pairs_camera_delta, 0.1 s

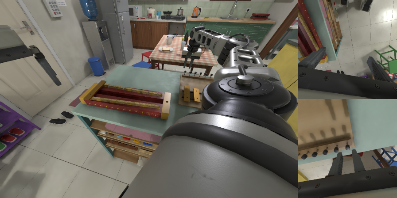R 272 -233 711, 5 58 81, -97 -18 19, 25. L -287 -17 235, 0 71 70, -63 54 -55, 110. Base. Head -51 44. Camera 428, 0 -71 -70

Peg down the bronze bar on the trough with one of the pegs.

R: position x=-2 y=+11 z=+13 | base forward=+0 left=+0 turn_left=+0.0
